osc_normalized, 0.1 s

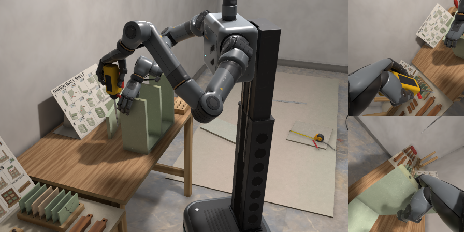R 501 -65 241, 21 -15 -97, 55 83 -1, 50, tips 17 13 124, 27 80 125, 6 80 125, -16 80 121. L 563 259 526, 13 19 -97, -76 65 3, 35, tips 17 -21 123, 26 -72 125, 6 -73 125, -14 -67 121. Base. Camera 558 1568 1092, -14 -86 -48, -98 17 -1

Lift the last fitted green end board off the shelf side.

[0.009, -0.007, -0.030, 0.000, 0.000, 0.000, -0.04, 0.000, 0.000, 0.000, 0.000, 0.000, 0.000, 0.000, 0.000, 0.000, 0.000, 0.000, 0.000, 0.000, 0.000, 0.000, 0.000, 0.000, 0.000, 0.58, 0.000, 0.000, 0.000, 0.000, 0.000, 0.000, 0.000, 0.000, 0.000, 0.000, 0.000, 0.000, 0.000, 0.000, 0.000]
